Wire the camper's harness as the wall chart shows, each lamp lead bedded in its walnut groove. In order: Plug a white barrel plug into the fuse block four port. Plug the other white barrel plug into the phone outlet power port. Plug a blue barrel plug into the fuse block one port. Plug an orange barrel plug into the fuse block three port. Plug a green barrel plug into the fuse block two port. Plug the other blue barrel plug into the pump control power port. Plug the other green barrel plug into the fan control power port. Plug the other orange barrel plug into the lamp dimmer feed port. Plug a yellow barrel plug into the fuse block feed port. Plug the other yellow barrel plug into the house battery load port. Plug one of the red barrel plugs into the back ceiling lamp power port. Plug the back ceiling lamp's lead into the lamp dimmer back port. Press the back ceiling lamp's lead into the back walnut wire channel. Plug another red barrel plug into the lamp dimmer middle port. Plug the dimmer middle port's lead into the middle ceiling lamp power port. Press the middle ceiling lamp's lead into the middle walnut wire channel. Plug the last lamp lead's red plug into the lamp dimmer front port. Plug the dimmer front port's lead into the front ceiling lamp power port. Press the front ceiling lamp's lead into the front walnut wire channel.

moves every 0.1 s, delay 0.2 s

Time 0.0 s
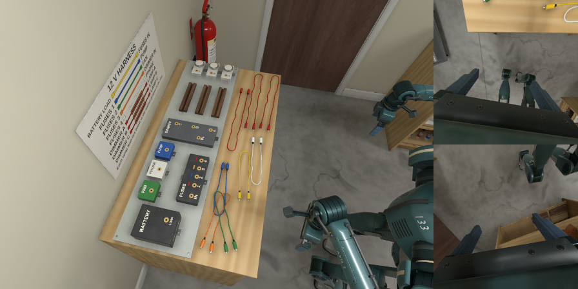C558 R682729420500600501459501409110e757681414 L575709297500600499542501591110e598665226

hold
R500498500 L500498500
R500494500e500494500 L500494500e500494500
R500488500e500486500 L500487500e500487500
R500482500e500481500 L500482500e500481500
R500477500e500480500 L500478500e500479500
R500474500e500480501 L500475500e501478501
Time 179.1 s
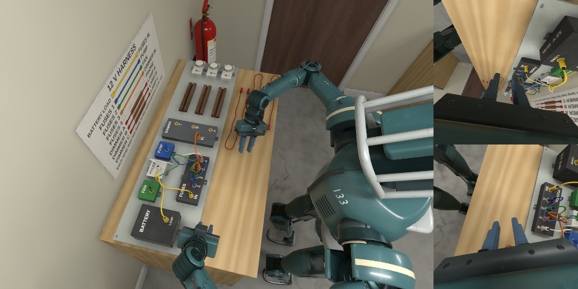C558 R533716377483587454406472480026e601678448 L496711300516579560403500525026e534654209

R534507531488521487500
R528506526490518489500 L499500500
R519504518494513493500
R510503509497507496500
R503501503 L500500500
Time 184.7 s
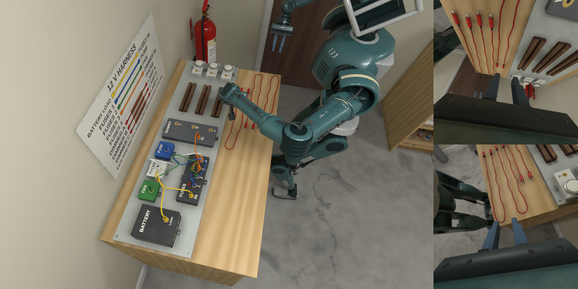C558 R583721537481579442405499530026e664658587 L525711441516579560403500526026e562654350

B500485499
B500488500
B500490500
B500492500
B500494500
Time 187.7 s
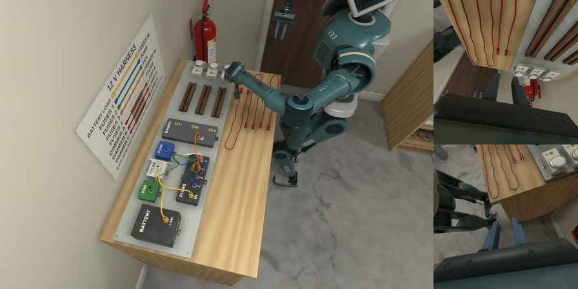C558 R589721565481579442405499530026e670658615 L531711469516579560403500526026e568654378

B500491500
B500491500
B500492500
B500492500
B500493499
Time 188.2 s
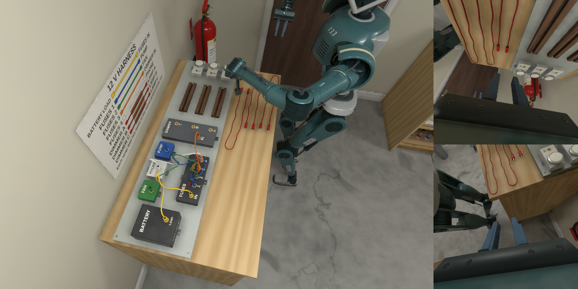C558 R590721570481579442405499530026e671658620 L532711474516579560403500526026e569654383

B500494499
B500495500
B500495501
B500496500
B500497500
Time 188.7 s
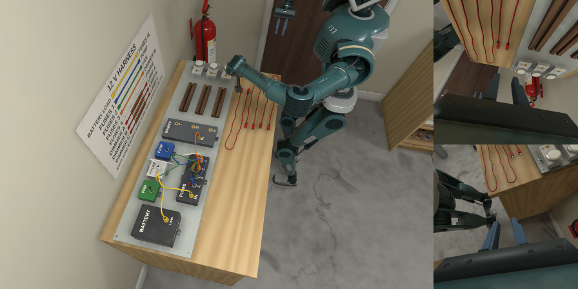C558 R591721573481579442405499530026e672658623 L533711478516579560404500526026e569654386

hold
B500499500
hold
hold
hold
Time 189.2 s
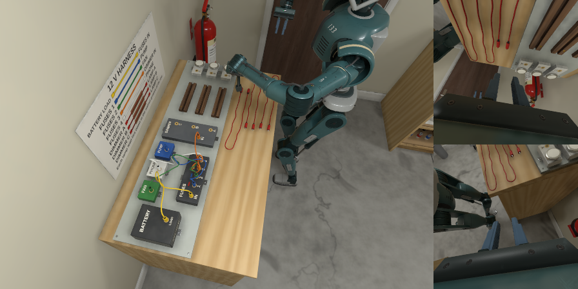C558 R591721575481579442405499530026e672658625 L533711479516579560404500526026e570654388

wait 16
L500511501
L501524502
L502538503
L501547504500499500500
L502552504e492518509
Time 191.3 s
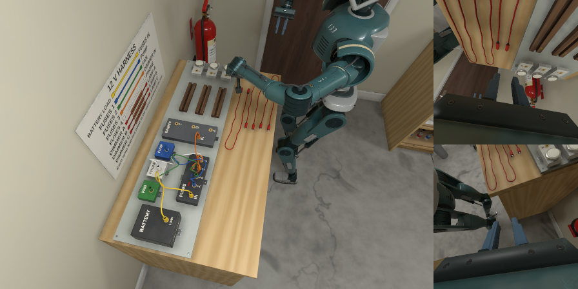C558 R591721575481579442405499530026e672658625 L533718480516579560404500526026e568658389

L502550503
L502541503499499501500
L501529502
L500515501500499500500
L500504500
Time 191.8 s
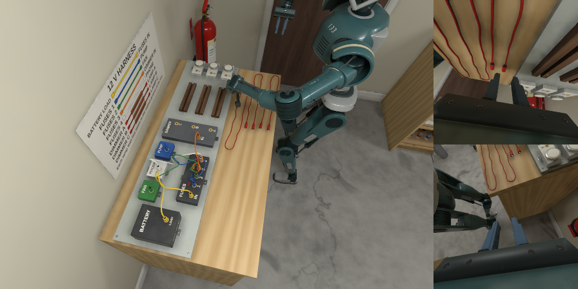C558 R591721575481579442405499530026e672658625 L534741482516579560403500526026e565666393

L500500500
hold
hold
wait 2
L503501511505500499500
L507503522510499498500
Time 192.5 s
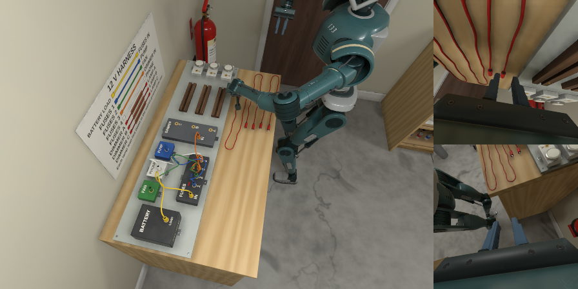C558 R591721575481579442405499530026e672658625 L534745482515579560403500525026e565668394

L509509528513499497500
L508513528513499497500
L505515518508499498500
L502514508503500499500
L501511502501500500500
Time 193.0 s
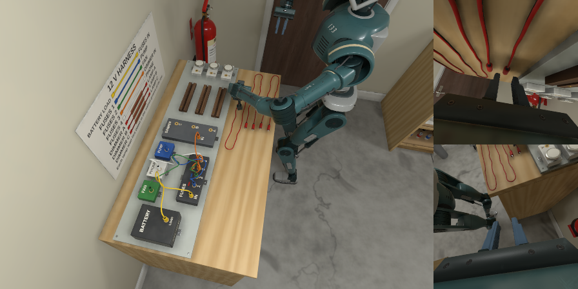C558 R591721575481579442405499530026e672658625 L538749494518566573403500524026e564678396

L501508501e499503503
L500505500e499501502
Le499500501
L500501500500500500497
L500501500500500500497
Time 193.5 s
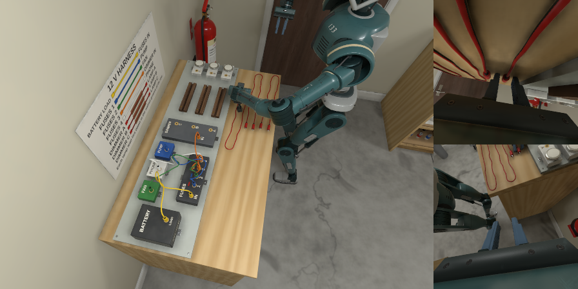C558 R591721575481579442405499530026e672658625 L538754495518564575403500523026e564682398

hold
L499501500
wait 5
L500500500500500500477
hold
hold
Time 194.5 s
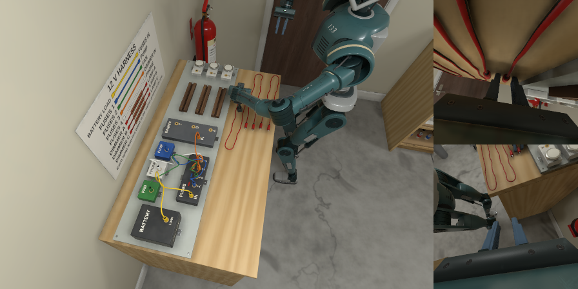C558 R591721575481579442405499530026e672658625 L539754495518564575403500524023e564682398

hold
L500498500
L500487500
L500474500
L500458501499501501500
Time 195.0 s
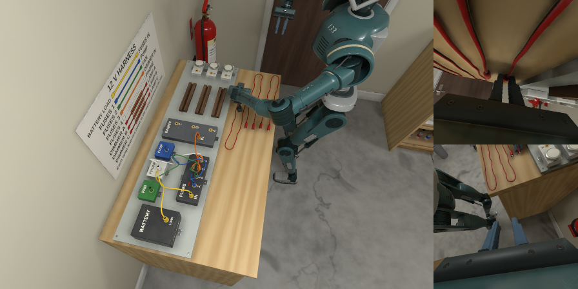C558 R591721575481579442405499530026e672658625 L539753495518564575403500524012e564682398

L498448502499502503500e499467493
L490451505497508509500
L483462508494514514500
L478478510492516518500
L475489511492517520500
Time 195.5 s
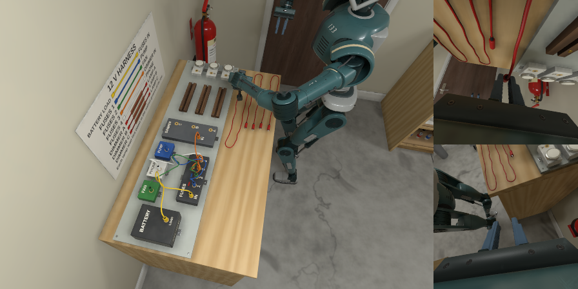C558 R591721575481579442405499530026e672658625 L537732496517567572404494529012e563669396

L475496511492517520500
L475497511492518521500
L475498511492518521500e490486528
L475498511492517521500e492487526
L474497511491517521500
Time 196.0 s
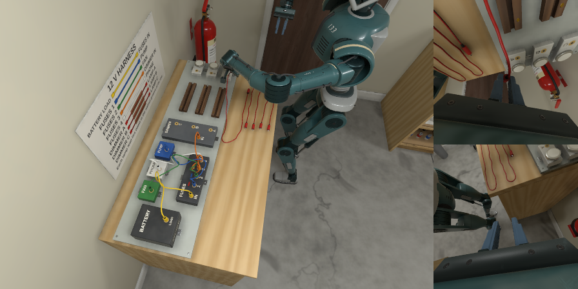C558 R591721575481579442405499530026e672658625 L524725501511582556426469560012e556661409

L474497511492517520500
L474497511492517520500
L474496511492517520500
L474496511492517521500
L474496511492517521500e498492522
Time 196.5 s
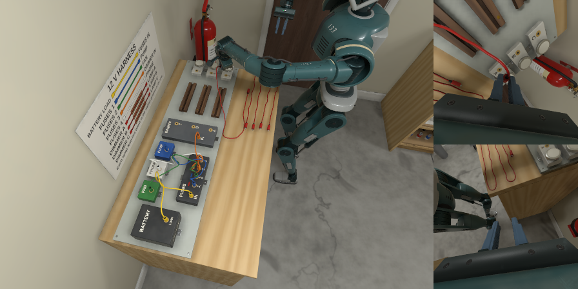C558 R591721575481579442405499530026e672658625 L509724507493591541465460584012e552656423

L474496511492517520500
L473495512492517520500
L474496512492517521500
L474496513492517521500
L473496513492517520500
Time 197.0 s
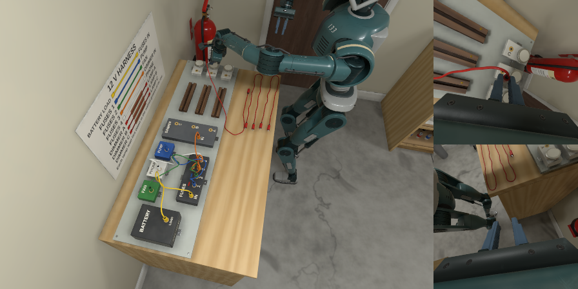C558 R591721575481579442405499530026e672658625 L495721514471590532509469595012e551654435

L473500513492517520500
L475511512493515518500e500510519
L477523512494513515500
L484531509497507509500
L491535505
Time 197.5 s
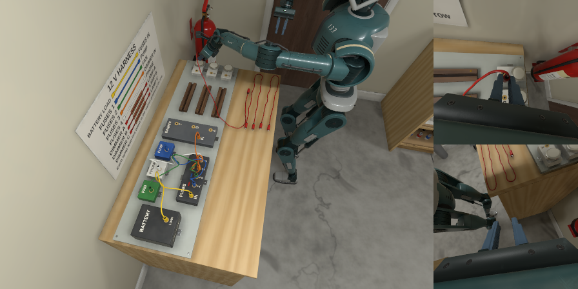C558 R591721575481579442405499530026e672658625 L480722520449580532546494588012e551657445

L495530502500500501500
L497522502
L498511501
hold
hold
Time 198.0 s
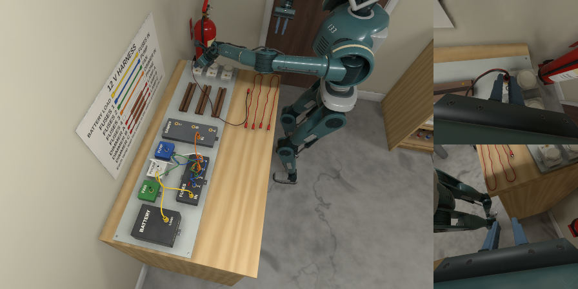C558 R591721575481579442405499530026e672658625 L475737524445576534553501585012e552669452

hold
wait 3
L503504503
L505509505
L505510504
L501507501
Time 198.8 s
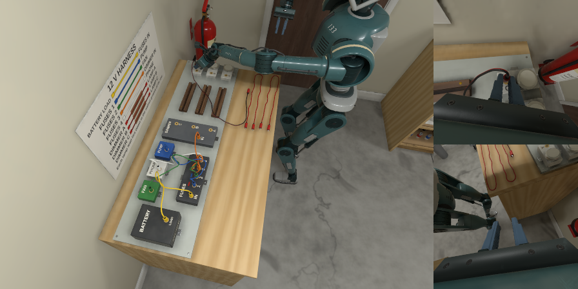C558 R591721575481579442405499530026e672658625 L476739524445576534553500585012e552670453

L500505501
L500504501
L499504501
L498504501500500499500
L500506500
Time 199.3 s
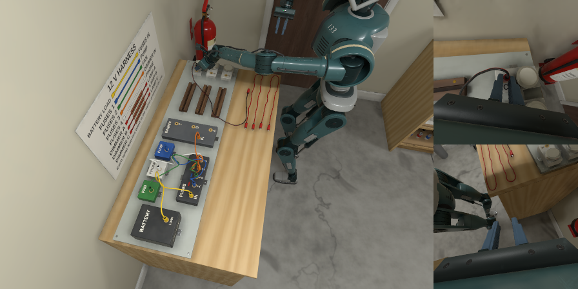C558 R591721575481579442405499530026e672658625 L476743525445576534553500585012e553673455

L500507500499500498500
L501509499498500497500
L501511499498500497500
L501513499
L501515499
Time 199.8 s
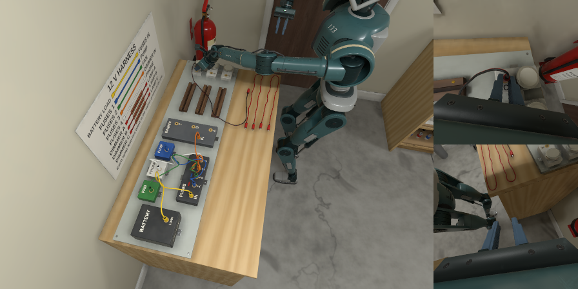C558 R591721575481579442405499530026e672658625 L476743525447578533553500585012e553675456

hold
hold
L501504499
L500499499e500494502
L500498499499500498500
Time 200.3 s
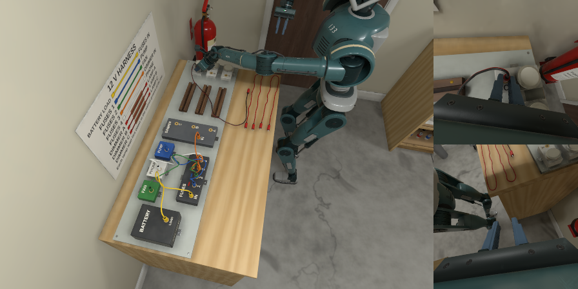C558 R592721575481579442405499530026e672658625 L476745526446578533553500585012e554676457

hold
hold
L500500500
hold
hold
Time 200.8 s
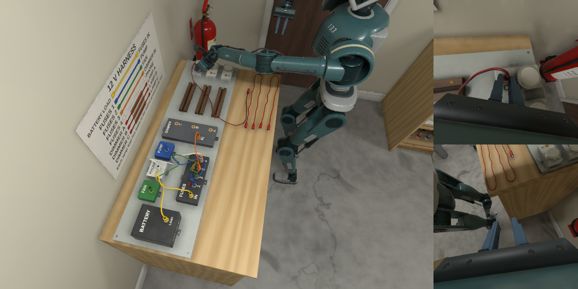C558 R591721575481579442405499530026e672658625 L476745526448579532553500585012e554675458

hold
L500500500500500500514
hold
hold
hold
hold
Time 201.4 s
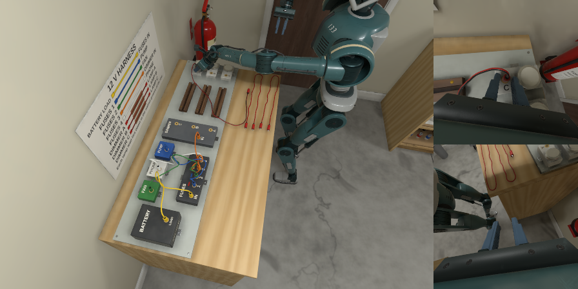C558 R591721575481579442405499530026e672658625 L476745526448579532553500585026e554675458

L501498499
L502496499
L505489496
L510479493
L513464491
L515451491500500499497e496459474
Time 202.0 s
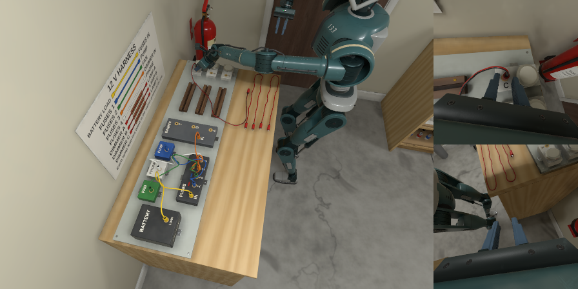C558 R591721575481579442405499530026e672658625 L477741524448579532553500585026e553672455

L517449490501496496500e500457478
L519454488503491492500
L521472486505486487500
L524491484506482483500
L525504483507480481500
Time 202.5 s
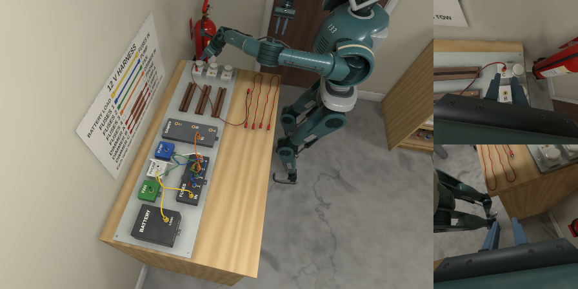C558 R591721575481579442405499530026e672658625 L486717519451582530544493589023e552652442

L525508483508480481500
L526510483508480481500
L526510484507480481500e501500483
L525509484507480481500e501500484
L525508484507480481500
